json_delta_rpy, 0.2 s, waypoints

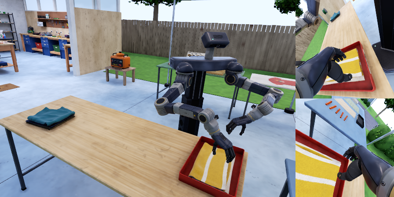R 597 -194 983, 0 0 -100, 77 64 0, 61, tips 15 9 124, 21 85 125, 4 85 125, -13 85 121, -27 87 109. L 406 41 984, -3 -6 -100, 49 87 -7, 61, tips 15 -9 124, 22 -85 125, 4 -85 125, -13 -86 122, -27 -88 109. Base. Camera 1284 -818 1627, -89 26 -37, 26 96 4

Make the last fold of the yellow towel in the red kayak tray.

{"right": {"position": {"x": -58.1, "y": -5.4, "z": 18.7}, "rotation": {"roll": 0.3, "pitch": 0.3, "yaw": -3.8}, "grip": 0.77, "thumb": {"thumb_x": 0.0, "thumb_y": -7.6, "thumb_z": 0.0}, "index": {"index_x": 0.0, "index_y": 7.6, "index_z": 0.0}, "middle": {"middle_x": 0.0, "middle_y": 7.7, "middle_z": 0.0}, "ring": {"ring_x": 0.0, "ring_y": 7.8, "ring_z": 0.0}, "little": {"little_x": 0.0, "little_y": 6.3, "little_z": -1.6}}, "left": {"position": {"x": -16.0, "y": -0.5, "z": 19.0}, "rotation": {"roll": 0.7, "pitch": -0.1, "yaw": 12.4}, "grip": 0.77, "thumb": {"thumb_x": 0.0, "thumb_y": 7.5, "thumb_z": 0.0}, "index": {"index_x": -0.2, "index_y": -7.7, "index_z": 0.0}, "middle": {"middle_x": 0.0, "middle_y": -7.7, "middle_z": 0.0}, "ring": {"ring_x": 0.0, "ring_y": -6.5, "ring_z": 0.0}, "little": {"little_x": 0.2, "little_y": -6.2, "little_z": -1.2}}, "base": {"forward": -0.2, "left": -0.1, "turn_left": 0.0}}
